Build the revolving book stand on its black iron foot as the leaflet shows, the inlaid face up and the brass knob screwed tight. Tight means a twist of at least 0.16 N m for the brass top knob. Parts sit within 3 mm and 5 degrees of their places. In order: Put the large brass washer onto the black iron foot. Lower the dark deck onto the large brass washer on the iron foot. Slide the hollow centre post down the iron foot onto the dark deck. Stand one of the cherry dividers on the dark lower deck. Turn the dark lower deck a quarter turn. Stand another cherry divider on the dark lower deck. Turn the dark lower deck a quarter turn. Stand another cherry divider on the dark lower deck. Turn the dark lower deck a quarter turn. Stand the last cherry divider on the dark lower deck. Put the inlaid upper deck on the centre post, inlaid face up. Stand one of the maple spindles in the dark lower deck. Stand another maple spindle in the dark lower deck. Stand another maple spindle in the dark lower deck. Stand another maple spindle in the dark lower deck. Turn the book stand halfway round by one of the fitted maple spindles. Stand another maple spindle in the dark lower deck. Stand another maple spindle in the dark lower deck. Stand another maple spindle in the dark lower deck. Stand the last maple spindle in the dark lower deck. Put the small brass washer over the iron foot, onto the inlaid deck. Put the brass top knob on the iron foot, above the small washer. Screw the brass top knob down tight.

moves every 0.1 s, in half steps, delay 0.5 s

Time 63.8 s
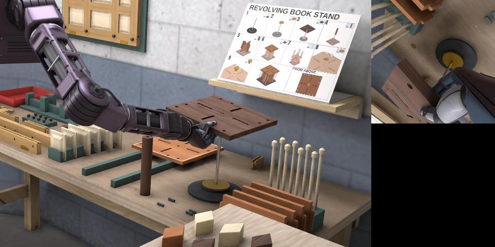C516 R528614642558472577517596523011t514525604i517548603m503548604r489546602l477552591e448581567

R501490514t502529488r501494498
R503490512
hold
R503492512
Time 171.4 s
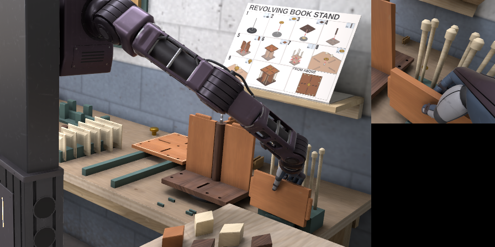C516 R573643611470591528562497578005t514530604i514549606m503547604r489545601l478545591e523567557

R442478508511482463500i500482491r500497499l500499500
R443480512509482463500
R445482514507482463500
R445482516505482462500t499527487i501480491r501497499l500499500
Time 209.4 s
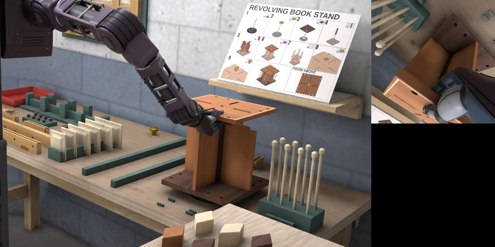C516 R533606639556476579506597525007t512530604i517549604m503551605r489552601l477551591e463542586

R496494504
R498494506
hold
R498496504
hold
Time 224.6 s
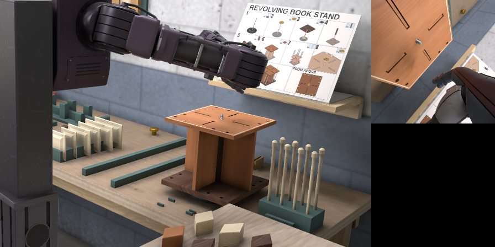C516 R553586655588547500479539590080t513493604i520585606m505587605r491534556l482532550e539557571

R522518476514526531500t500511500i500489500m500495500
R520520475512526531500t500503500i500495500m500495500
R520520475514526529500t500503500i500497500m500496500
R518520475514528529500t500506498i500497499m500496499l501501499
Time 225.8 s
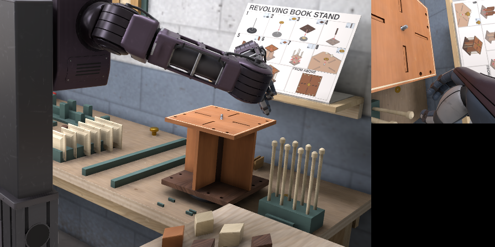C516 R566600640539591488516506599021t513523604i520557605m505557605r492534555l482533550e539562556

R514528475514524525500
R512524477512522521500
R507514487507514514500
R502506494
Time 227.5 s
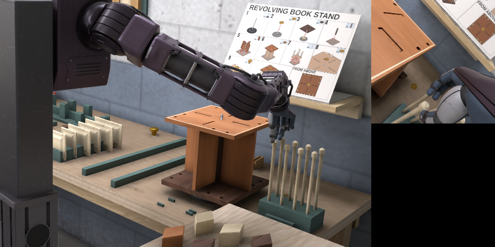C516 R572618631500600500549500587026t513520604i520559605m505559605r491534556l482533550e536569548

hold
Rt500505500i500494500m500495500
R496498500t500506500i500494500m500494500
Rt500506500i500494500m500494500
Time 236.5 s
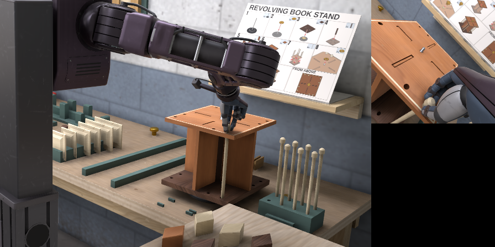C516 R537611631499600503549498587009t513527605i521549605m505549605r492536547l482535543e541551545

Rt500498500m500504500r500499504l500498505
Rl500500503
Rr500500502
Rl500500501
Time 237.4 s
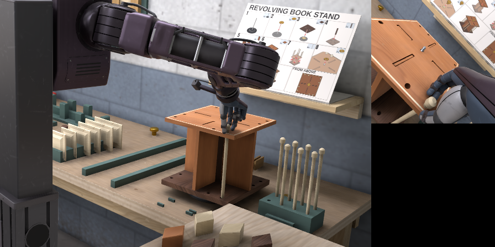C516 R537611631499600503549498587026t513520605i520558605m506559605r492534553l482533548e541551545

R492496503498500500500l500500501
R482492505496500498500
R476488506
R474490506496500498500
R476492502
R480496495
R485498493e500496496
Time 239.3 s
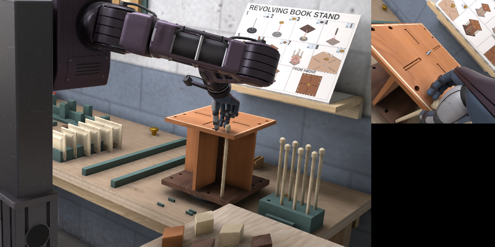C516 R532609630500600500549500587026t513520605i520558605m506559605r492534555l482533550e541551547

R492500507
R493498509
R494498506
hold
hold
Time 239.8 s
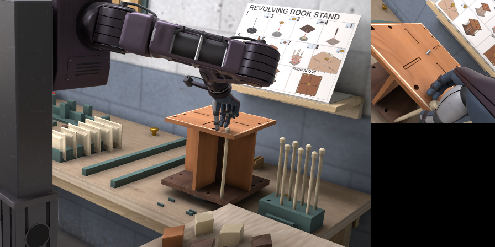C516 R532609630500600500549500587026t513520605i520558605m506559605r492534555l482533550e541551546

hold
hold
R498480500
R500460500
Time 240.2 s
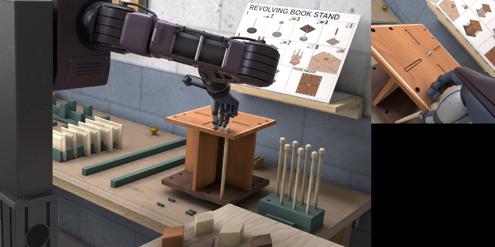C516 R531609631500600500549500587026t513520605i520558605m506559605r492534555l482533550e541551547

R514452501
R532460504500502498500
R561484510498502500500
R587508516498500502500e502486502
R602524519
R603528517
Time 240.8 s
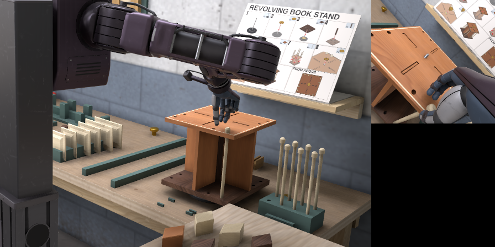C516 R532604631500600500549500587026t513520605i520558605m506559605r492534555l482533550e541548547

R601528517502498498500
R599526517
R595526517502500498500
R589524516
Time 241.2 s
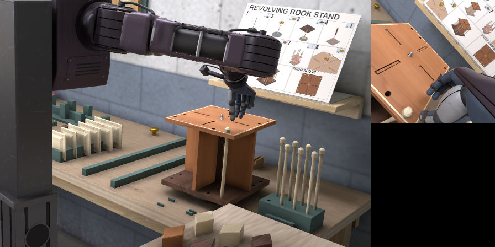C516 R548603633499600499549501587026t513520605i520558605m506559605r492534555l482533550e542545547

R571520513
R551514510
R526508506
hold
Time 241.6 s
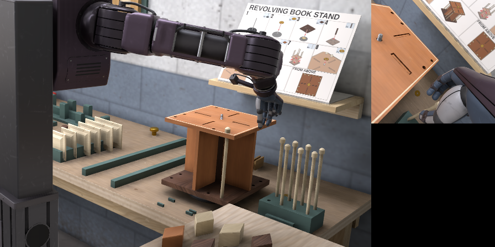C516 R568609636499600500549501587026t513520605i520558605m506559605r492534555l482533550e542547553

hold
R496498500
hold
R496504502
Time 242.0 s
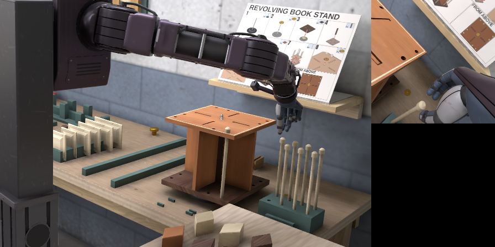C516 R579612638499600500549500587026t513520605i520558605m506559605r492534555l482533550e542550559

R496516506
R496526506
R496530504
R496528502e496508506
R496524502
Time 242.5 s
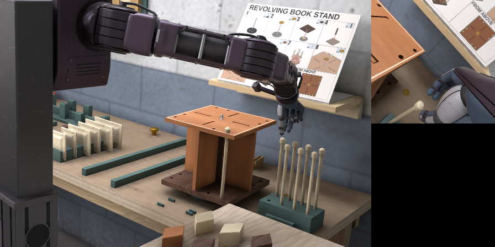C516 R579612639500600500549500587026t513520605i520558605m506559605r492534555l482533550e542550559

R498516500
hold
R496502500
hold
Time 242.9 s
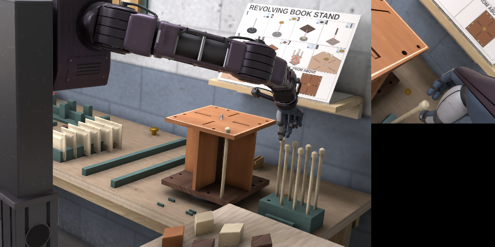C516 R579618639500600500549500587026t513520605i520558605m506559605r492534555l482533550e541553562

Rt500506500i500495500m500495500
hold
Rt500506500i500495500m500495500
Rt500506500i500494500m500495500
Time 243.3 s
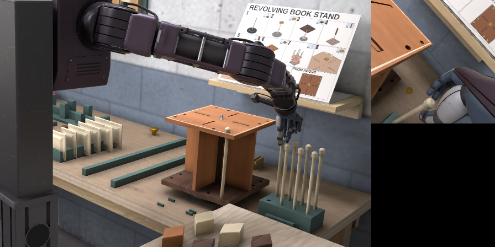C516 R579620640500600500549500587026t513520605i520558605m506559605r492534555l482533550e541553562

Rt500506500i500495500m500495500
Rt500500499i500494500m500495500
Rt500502499i500497500m500499500
Rt500509498i500497499m499498499
Rt501515496i499497498m499497498r500500498l500500498
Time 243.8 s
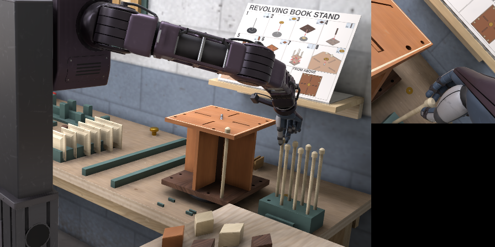C516 R579620640500600500549500587014t513526605i520552606m506553605r492534555l482533550e541554562

Rt501517495i499495497m499495497
Rt501515495r500500497l501500498
Ri499494498l501501498
Rt501513496r500500498
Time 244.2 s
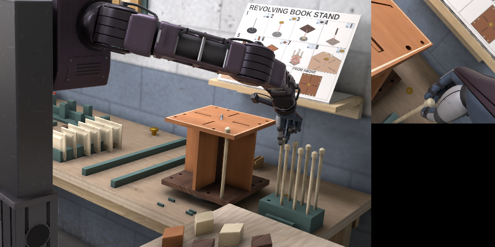C516 R579620640500600500549500587011t513526605i520549606m506550605r492534555l482533550e541554562

Rr500500498l500500498
hold
R498494502r500500498l500500498
R498474502
R498452502r500500498l500500498
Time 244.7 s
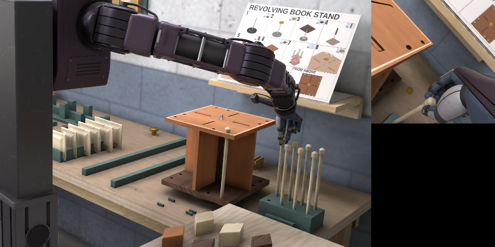C516 R579621639500600500549500587008t513528605i520549605m505550605r492534552l482534546e541554562

R496428502
R490420499i498493498r500501498l500501499
R479406493500500498500
R467398488498498496500e503446460
R457390483e503442460
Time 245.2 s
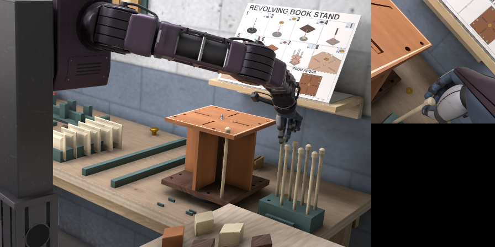C516 R579616640500600500549500587008t513529605i520549605m505550605r492534550l482534544e542552562

R449386484498498496500r499501499e499442462
R443388484496500498500
R441386486496500498500
R437390486
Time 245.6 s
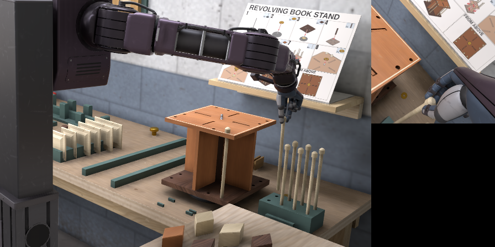C516 R576599639501600500549499587008t513529605i520550606m505550605r492535548l482535543e543543556

R431394489498500498500
R423400491
R414406496500498500500e492452497
R402422501502498504500e490446499
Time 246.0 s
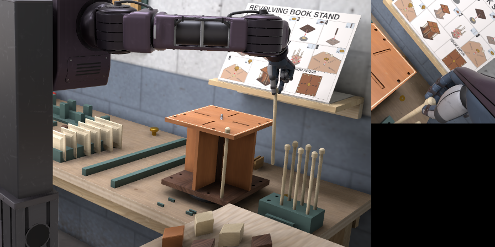C516 R567577636504600498548500588008t513529605i520550606m505550605r491536547l482535543e542533550

R392440506504498506500e486438501
R389476514507500510500e487446509
R395508519507502510500e493470521
R427534517505502508500e499492520
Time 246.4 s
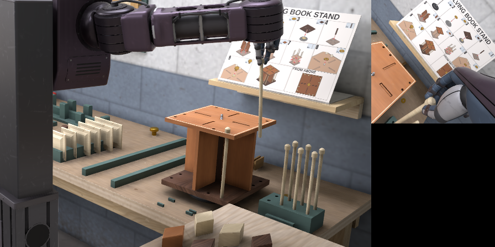C516 R553558634505600498548499588008t513529605i520550606m505550605r491536547l482535543e541525547

R463542511e505510512
R486530505500500504500
R494514500
hold
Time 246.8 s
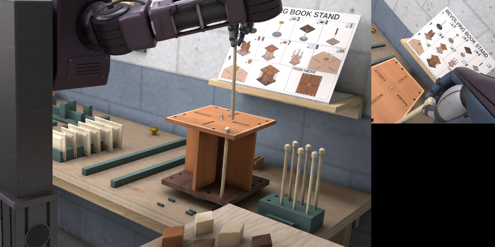C516 R532552636501600502548497587008t513529605i520550606m505550605r491536547l482535543e539515549

hold
hold
R498502502506500498500
R498506502510500497500
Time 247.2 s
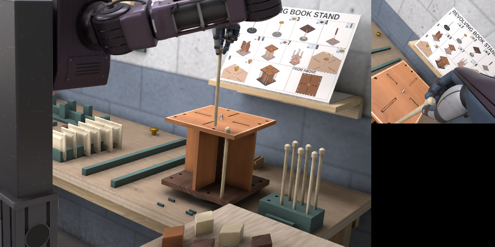C516 R528558637498600503549498587008t513529605i520550606m505550605r491536547l482535543e540516551

R496506502
hold
hold
hold
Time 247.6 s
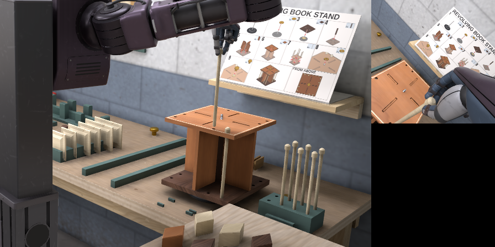C516 R528558637499600504549497587008t513529605i520550606m505550605r491536547l482535543e540517551

Rt500513496i499492497m501496499
R498500500
R496502498
R494504498
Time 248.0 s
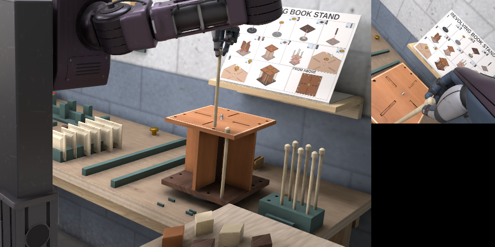C516 R528559638499600507549494587008t513529605i520550606m505550605r491536547l482535543e540518550

hold
R496502500t503513496
R496504502
R496508502
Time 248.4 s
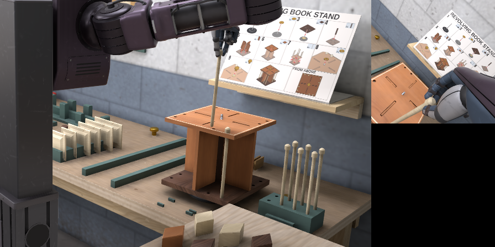C516 R528559637499600507549494587008t511529605i520549605m506551605r491536547l482535543e540518550

R496510500
R498508500
R498508500
hold
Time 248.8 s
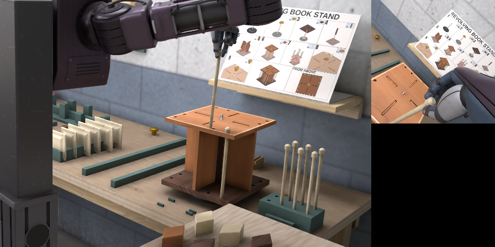C516 R527560637499600507549494587008t512529605i520549605m506551605r491536547l482535543e540518550

hold
R498502502
R498496502
R498494502
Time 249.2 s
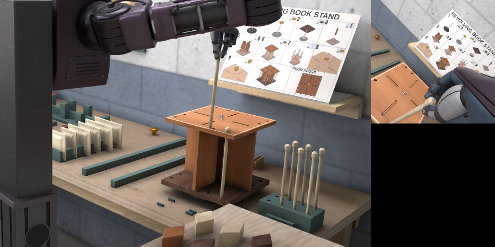C516 R527560637500600508549493587008t512529605i520549605m506550605r491536547l482535543e540519550

R498490500
Rt504513496m499495498
hold
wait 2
R506498498t502511496
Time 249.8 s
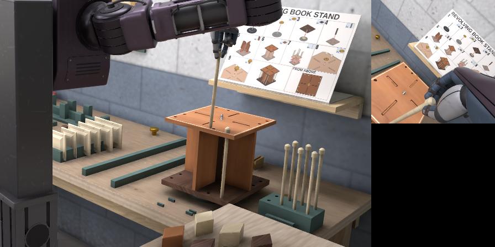C516 R527560637499600507549494587008t512529605i520549605m506551605r491536547l482535543e540518550

R514500493t501509497i498494498m500497499
R514500493
Rt501510497
R498498500i499494498
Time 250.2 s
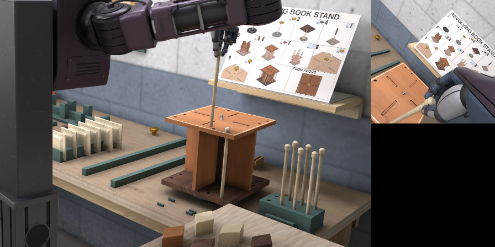C516 R527559637499600507549494587008t514528605i520549605m505550605r491536547l482535543e540518550

hold
hold
R494502502
hold
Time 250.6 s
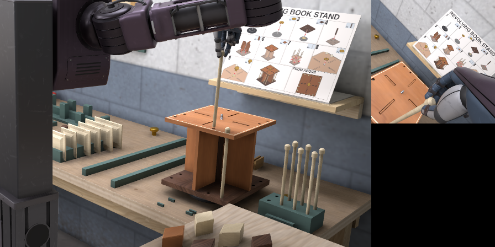C516 R530559636499600507549494587009t514528605i519549605m505550605r491536547l482535543e540519548

R494502502
R496502502
R496504502
R496506502
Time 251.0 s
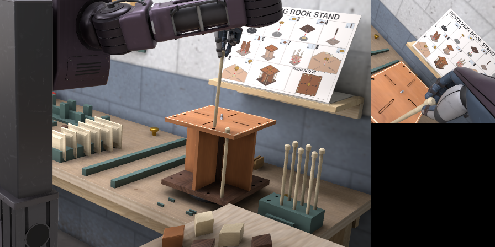C516 R529559636499600507549494587009t513528605i520549605m505550605r491536547l482535543e540519548

R496508500t500510497
R498508500
R498506500
hold
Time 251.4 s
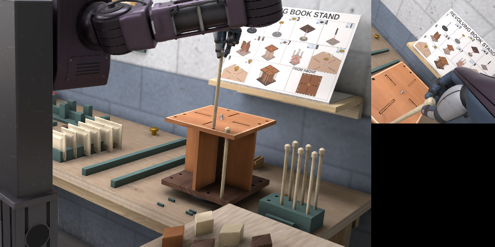C516 R529559636499600507549494587009t513528605i520549605m505550605r491536547l482535543e540519549

hold
hold
R494518502500500498500
R492540507498500496500t501511497m500496498
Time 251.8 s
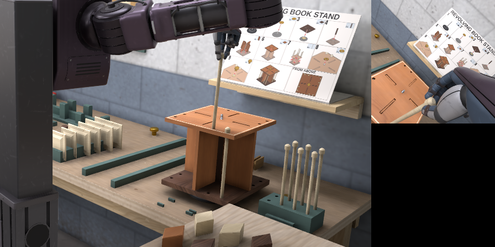C516 R529561636499600507549494587009t513528605i520549605m505550605r491536547l482535543e540520549

R490564507
R490578507498500496500i499493498e507528516
R494590504498500498500
R496598502
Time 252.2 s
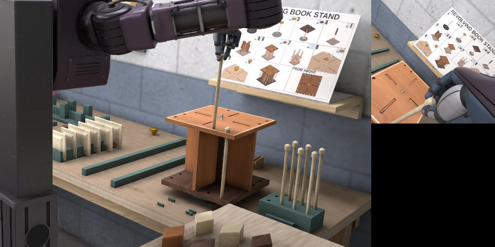C516 R529562637500600507549494587009t513528605i520549605m505550605r491536547l482535543e540520549

R498606500t501512496
R498604500i498493497
R498600500t501513496m500495498e503554512
R496592500
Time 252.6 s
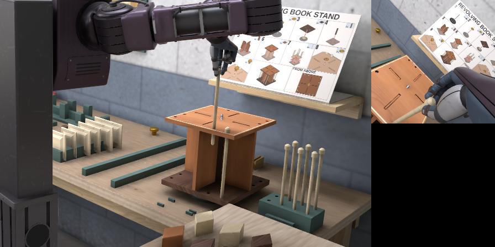C516 R528577638502600506549494587009t513528605i520549606m505550605r491536547l482535543e542526552

R496574500
R498556500
R498538500
R498526500t501509497i499494498m500496498
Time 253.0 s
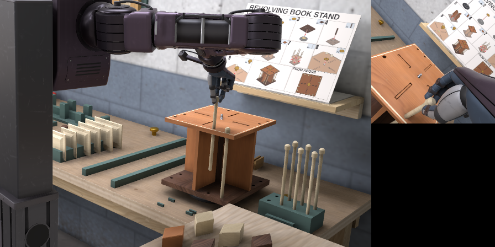C516 R528597638501600505549495587008t513528605i519549605m505550605r491536547l482535543e543538555

R496516500t500503499i500498499m500499499
Rt500499500i500501500m500501500
Rt500497500i500504500m500503500
Rt500495500i500505500m500505500
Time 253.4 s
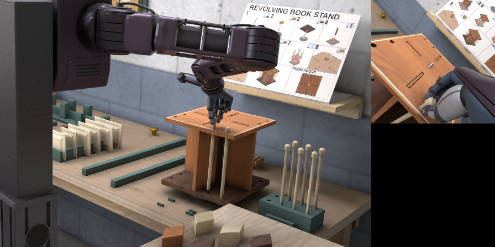C516 R528609638501600505549495587008t513528605i519549605m505550605r491536547l482535543e543545556

Rt500492500i500508500m500509500r500500501l500499501
Rt500495499i500506500m500506500r500498505l500498505
Ri500503500m500503500r500499504l500499504
hold
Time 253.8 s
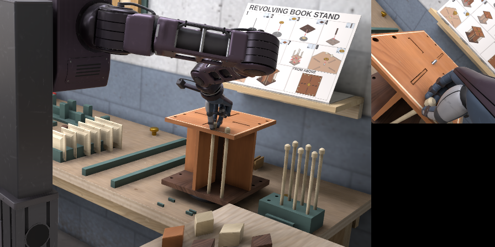C516 R528611638501600505549495587012t512526605i519551605m505551605r491536547l482535543e543546556

Rr500499503l500500501
Ri501500500l500500501
Rr500499503
Rt500500501l501500501
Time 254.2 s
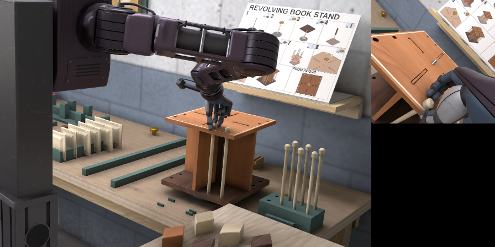C516 R528611638501600505549495587025t512520604i519558605m505559605r491534551l482533547e543546556

Rl501500501
R498486502r500500501
R498466502l500500501
R510450497498500500500
R530448492496502500500e501458482
